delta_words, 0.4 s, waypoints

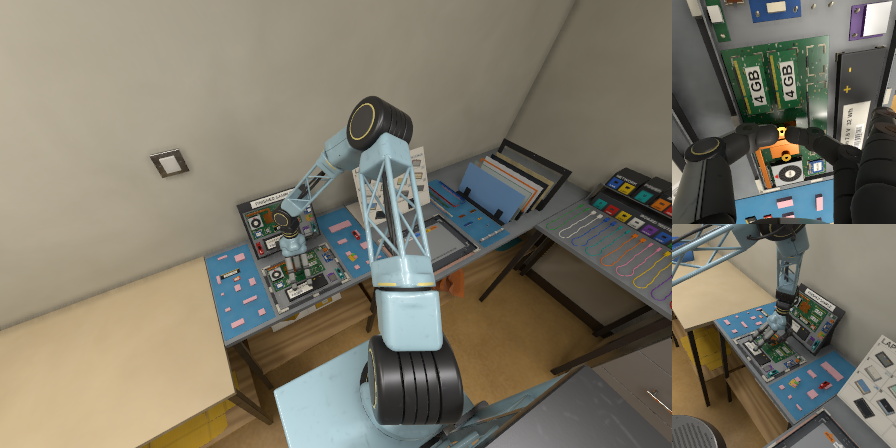R -166 911 627, 4 99 -12, 30 -12 -95, 6, tips 0 -18 158, 30 116 165, 0 11 160, -30 118 162. Base. Camera 935, 0 72 69, 100 0 0

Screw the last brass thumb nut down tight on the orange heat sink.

R left 1 up 1 tipnear 2 cw 53 close 6t500508497i500488507m500488493r500487509
